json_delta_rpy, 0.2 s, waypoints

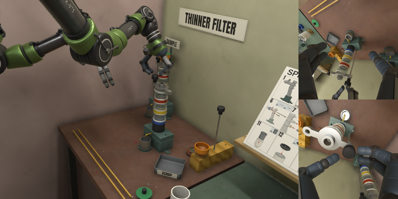R 620 24 315, 1 -1 -100, -45 89 -2, 33, tips 0 -26 130, 12 25 131, -12 25 131. L 445 100 288, 23 -40 -89, 47 84 -26, 90, tips 0 54 146, 12 -53 147, -12 -53 147. Base. Camera -16 -846 695, 52 74 -42, 83 -55 5

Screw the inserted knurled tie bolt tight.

{"right": {"position": {"x": -7.0, "y": 6.4, "z": 5.3}, "rotation": {"roll": -4.3, "pitch": -2.5, "yaw": 8.6}, "grip": 0.27, "thumb": {"thumb_x": 0.0, "thumb_y": -0.1, "thumb_z": -0.1}, "index": {"index_x": 0.0, "index_y": 0.7, "index_z": 0.8}, "middle": {"middle_x": 0.0, "middle_y": -0.7, "middle_z": 0.0}}, "left": {"position": {"x": -0.3, "y": 0.0, "z": 0.1}, "thumb": {"thumb_x": 0.0, "thumb_y": -0.6, "thumb_z": -0.3}, "index": {"index_x": 0.0, "index_y": -0.2, "index_z": 0.3}, "middle": {"middle_x": 0.0, "middle_y": 0.0, "middle_z": 0.1}}, "base": {"forward": -0.1, "left": 0.0, "turn_left": 0.0}}
